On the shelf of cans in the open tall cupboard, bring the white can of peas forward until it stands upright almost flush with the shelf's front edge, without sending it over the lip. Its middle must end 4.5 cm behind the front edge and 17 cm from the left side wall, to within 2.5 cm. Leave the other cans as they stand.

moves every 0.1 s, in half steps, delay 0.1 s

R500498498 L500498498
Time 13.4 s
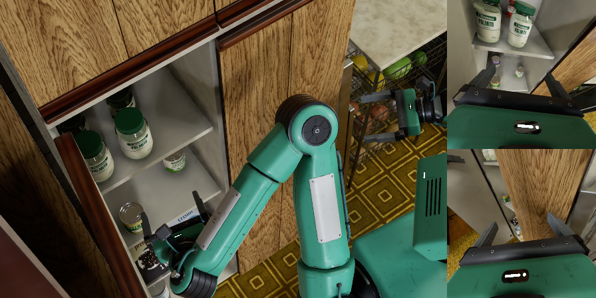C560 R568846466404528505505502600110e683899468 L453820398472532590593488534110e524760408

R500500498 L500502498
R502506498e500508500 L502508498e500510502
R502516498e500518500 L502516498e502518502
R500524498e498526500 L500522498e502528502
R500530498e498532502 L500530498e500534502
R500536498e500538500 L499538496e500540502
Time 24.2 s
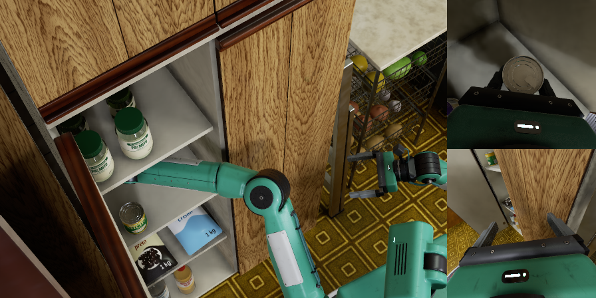C560 R568923466404528505505502600110e683976468 L431905486522569569595500470065e507856421

L506494478500494502500e509474482
L515494456500488500500e531472490
L521494434500480500500e553468491
L521494424500472500500e563468491
L517496425500466500500e563470487
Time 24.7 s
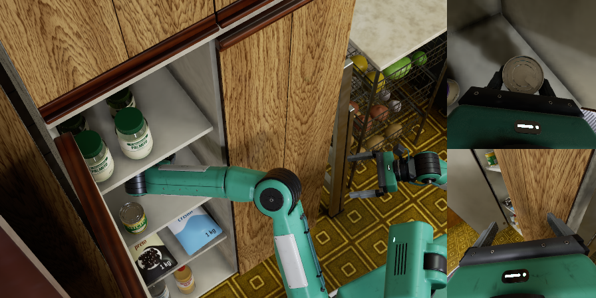C560 R568923466404528505505502600110e683976468 L434905475513569571598500481065e513848416

L513498432498464498500e558470484
L507500437498464498500e555480489
L504498438500464500500e550478484
L501500436500468500500e534466465
L498500433500474500500e516456450
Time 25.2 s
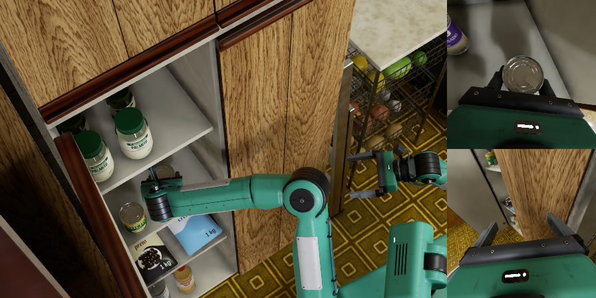C560 R568923466404528505505502600110e683976468 L436905458490569572599500514065e529840412

L498506443500482500500e506468462
L501514457498488500500e503488485
L501518475
L501514487
L501508494
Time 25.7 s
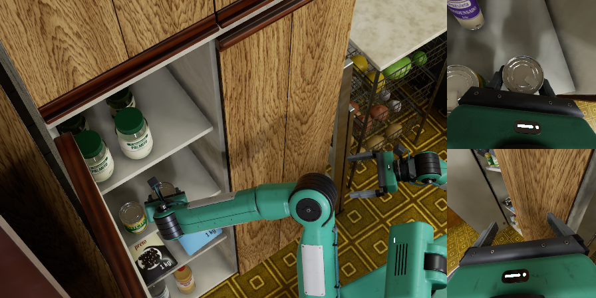C560 R568923466404528505505502600110e683976468 L436908447481570569596501526065e532834404

hold
hold
L500502498500500500513
hold
hold
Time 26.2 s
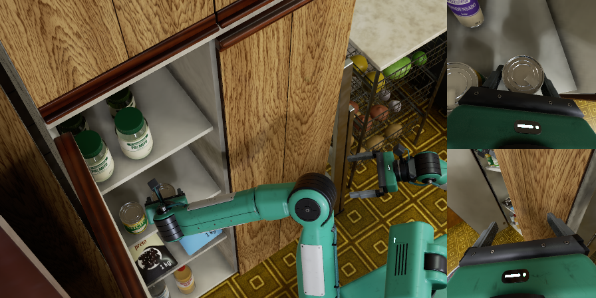C560 R568923466404528505505502600110e683976468 L436910446481569569596500526078e531834404

hold
L502496498
L504484489
L507468476
L512450459502502500500
L516438448504504499500
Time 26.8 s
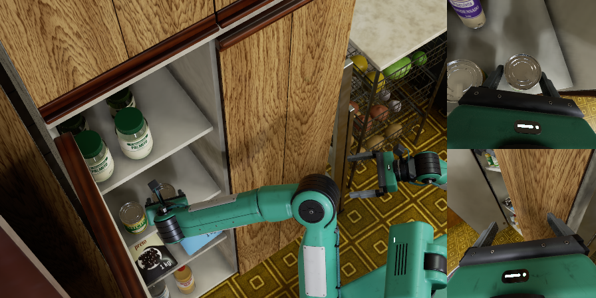C560 R568923466404528505505502600110e683976468 L438905443481569569596500526078e533833403

L524438440506506501500e520468449
L534444436509510502500
L539456441511514502500
L541468451513516501500
L537480460511514502500
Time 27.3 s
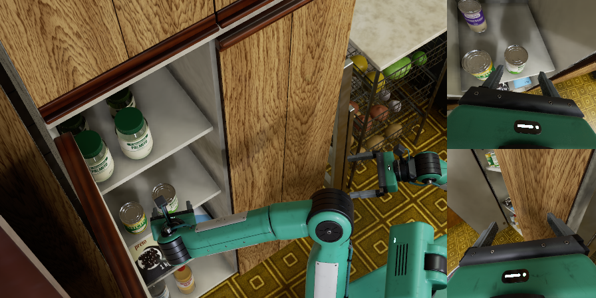C560 R568923466404528505505502600110e683976468 L446891428487563576598500518078e539824389

L532486467509510502500e512490477
L521492481506506501500e507498494
Le500502502
hold
hold
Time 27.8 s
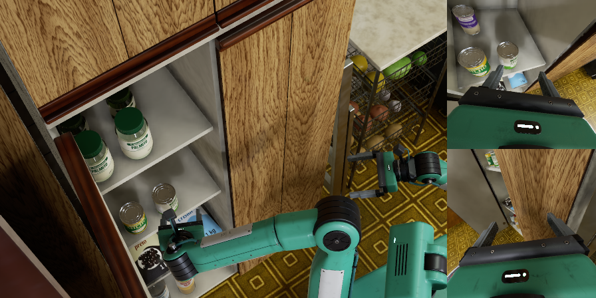C560 R568923466404528505505502600110e683977468 L451889423491559581599500511078e542822383

hold
hold
hold
hold
hold
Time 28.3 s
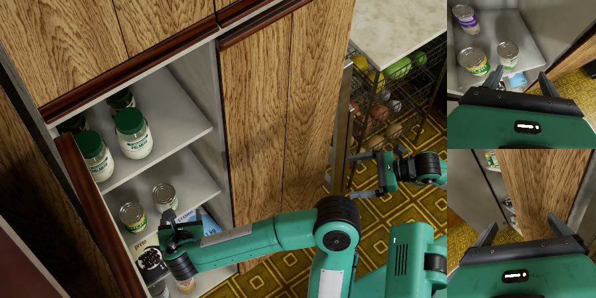C560 R568923466404528505505502600110e683976468 L451889423491559580599500511078e542822383

hold
hold
hold
hold
hold
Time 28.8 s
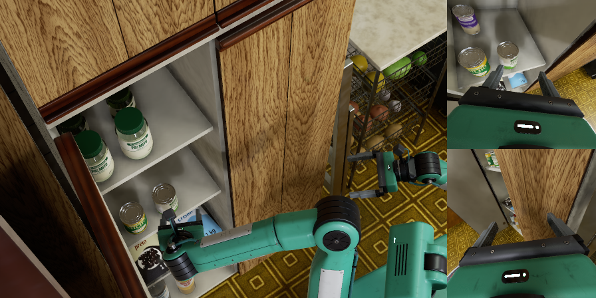C560 R568923466404528505505502600110e683976468 L451889423491559580599500511078e542822383

done
